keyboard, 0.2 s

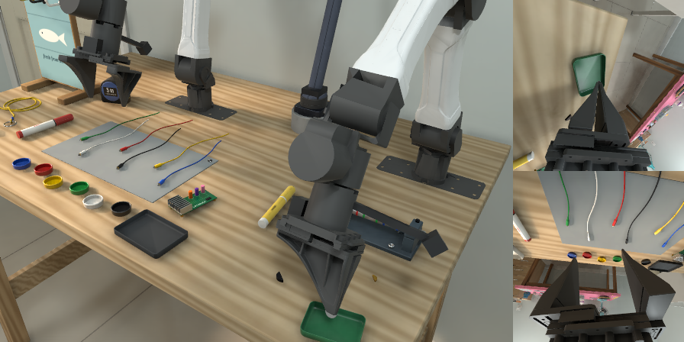R -309 365 915, -22 92 -31, 95 13 -29, 75. L 98 441 415, -29 86 -42, -51 -50 -69, 3. Camera 1281, 0 51 86, 100 0 0

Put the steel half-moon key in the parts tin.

L> d1 f6 w1 i1 l1 x3
